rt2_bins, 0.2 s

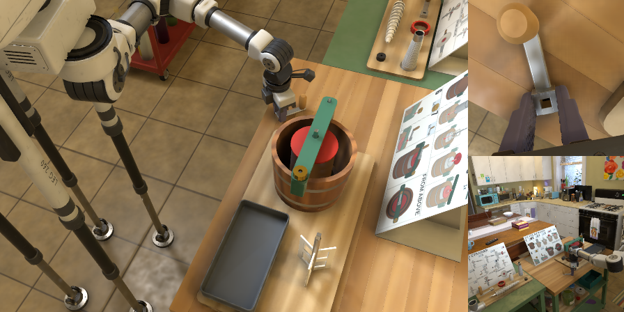R 614 234 15, 6 3 -100, 54 -84 1, 22. Camera 687 -621 987, -15 57 -81, 98 18 -5

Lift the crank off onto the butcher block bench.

0 128 128 128 128 128 128 149
